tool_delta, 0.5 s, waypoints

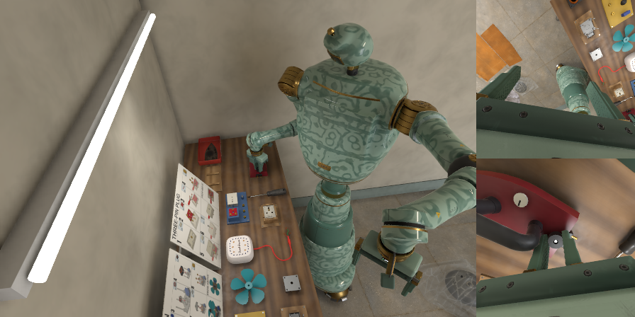R -10 1131 1125, 1 100 2, 71 1 -70, 22. L 270 723 323, 0 100 0, -75 0 67, 110. Base. Camera 2037, -7 68 73, 99 11 0

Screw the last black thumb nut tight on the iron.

R499499500501499395511 L500501500500500500500 B500500500
